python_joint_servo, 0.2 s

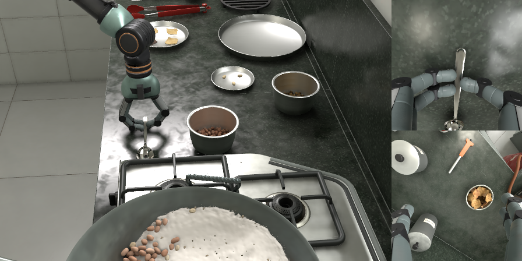R joints 57 0 58 0 -115 -90, 657 -237 322, 0 0 -100, 0 100 0, 126, tips 0 -75 146, 12 74 147, -12 74 147. L joints -21 54 73 69 -55 -155, 308 573 4, 12 -9 -99, 70 72 2, 4, tips 0 13 130, 12 -9 130, -12 -8 130. Torso joints 888. Camera 1049 -94 800, -51 59 -63, 76 65 0
right.servo_j([1.002, 0.001, 1.012, 0.000, -2.014, -1.571])
right.gripper.move(0.126)
right.move_thumb(0.000, -0.075, 0.146)
right.move_index(0.012, 0.074, 0.147)
right.move_middle(-0.012, 0.074, 0.147)
left.servo_j([-0.364, 0.934, 1.270, 1.204, -0.956, -2.701])
left.gripper.move(0.004)
left.move_thumb(0.000, 0.013, 0.130)
left.move_index(0.012, -0.009, 0.130)
left.move_middle(-0.012, -0.008, 0.130)
torso.move(0.888)

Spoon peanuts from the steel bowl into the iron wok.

right.servo_j([1.001, 0.001, 1.015, 0.001, -2.015, -1.571])
left.servo_j([-0.396, 0.969, 1.308, 1.229, -0.948, -2.673])
left.gripper.move(0.000)
left.move_thumb(0.000, 0.010, 0.128)
left.move_index(0.012, -0.006, 0.129)
left.move_middle(-0.012, -0.006, 0.129)
